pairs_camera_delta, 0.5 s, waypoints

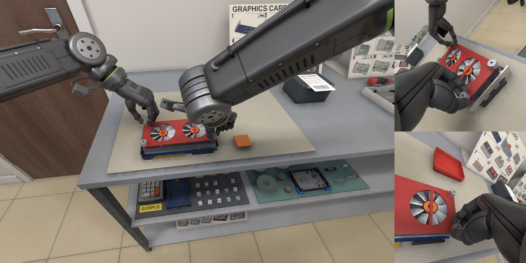R 42 7 449, 0 71 70, 44 -63 64, 7, tips 14 29 104, 20 47 105, 6 50 105, -8 34 53, -17 33 48. L -147 -31 485, -1 71 70, -100 -5 4, 8, tips 12 -29 104, 20 -49 106, 5 -50 105, -8 -34 54, -18 -33 49. Base. Camera 386, 0 -71 -71

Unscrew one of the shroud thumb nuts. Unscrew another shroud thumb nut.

R: position x=+1 y=+0 z=-1 rotation rx=+0.0 ry=-45.5 rz=-45.2 grip=-7 thumb thumb_x=+1 thumb_y=+16 thumb_z=-6 index index_x=-2 index_y=-8 index_z=-3 middle middle_x=-1 middle_y=-8 middle_z=-3 ring ring_x=-1 ring_y=+0 ring_z=-4 little little_x=+0 little_y=+0 little_z=-4 | L: position x=+1 y=+0 z=-1 rotation rx=+0.1 ry=-45.2 rz=-45.1 grip=-8 thumb thumb_x=+2 thumb_y=-17 thumb_z=-6 index index_x=-2 index_y=+8 index_z=-3 middle middle_x=+0 middle_y=+7 middle_z=-3 ring ring_x=+0 ring_y=+0 ring_z=-3 little little_x=+0 little_y=+0 little_z=-4 | base forward=+0 left=+0 turn_left=+0.0
